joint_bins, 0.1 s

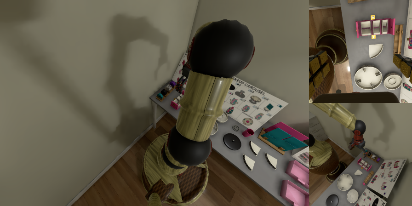R joints 59 -4 27 103 0 54 -59, 276 -402 311, 0 0 -100, 0 -100 0, 132. Torso joints 252. Base. Camera 25 139 931, 40 -38 -83, -69 -72 0

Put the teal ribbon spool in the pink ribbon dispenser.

125 131 129 127 128 125 147 178 128 128 128 128
